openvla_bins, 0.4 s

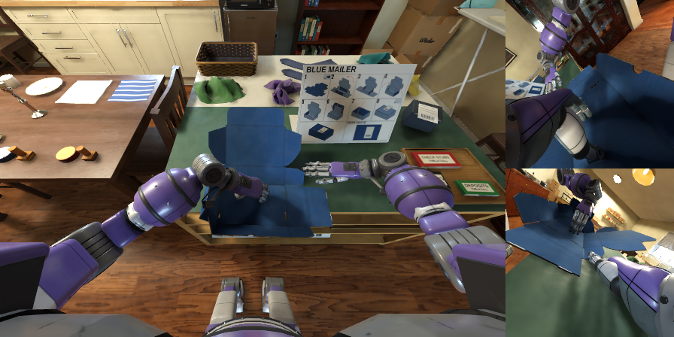R 288 56 675, -26 46 85, -93 -36 -8, 29, tips 56 104 74, 24 142 99, 4 153 102, -17 145 98. L -6 106 598, 2 44 90, -100 -3 3, 61, tips 15 -8 125, 21 -83 126, 4 -84 125, -13 -85 122. Base. Head 0 57. Camera 578, 0 -54 -84

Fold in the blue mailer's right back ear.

96 141 99 129 117 113 74 128 128 128 127 126 130 128 128 128 128 128 128 128 128 128 128 128 128 117 129 123 128 127 131 128 128 131 128 128 128 128 128 128 128 128 128
